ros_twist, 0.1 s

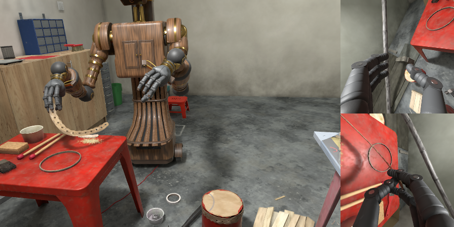R 694 -273 680, 80 19 -57, 58 -3 81, 0, tips 0 -6 144, 23 -11 140, 0 10 149, -23 -11 140. L 765 142 746, 75 -47 -46, -62 -27 -74, 40, tips 0 30 145, 23 -28 147, 0 -28 147, -23 -28 147. Camera 1620 318 980, -94 -9 -34, -8 100 -5

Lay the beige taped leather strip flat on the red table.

right_twist: {linear: {x: 0.001, y: 0.001, z: 0.000}, angular: {x: 0.00, y: 0.00, z: 0.00}}
right_gripper: {position: 0.000}
right_thumb: {thumb_x: 0.000, thumb_y: 0.000, thumb_z: 0.000}
right_index: {index_x: 0.000, index_y: 0.000, index_z: 0.000}
right_middle: {middle_x: 0.000, middle_y: 0.000, middle_z: 0.000}
right_ring: {ring_x: 0.000, ring_y: 0.000, ring_z: 0.000}
left_twist: {linear: {x: 0.001, y: 0.023, z: 0.000}, angular: {x: 0.15, y: 0.29, z: 0.04}}
left_gripper: {position: 0.041}
left_thumb: {thumb_x: 0.000, thumb_y: 0.000, thumb_z: 0.000}
left_index: {index_x: 0.000, index_y: 0.000, index_z: 0.000}
left_middle: {middle_x: 0.000, middle_y: 0.000, middle_z: 0.000}
left_ring: {ring_x: 0.000, ring_y: 0.000, ring_z: 0.000}
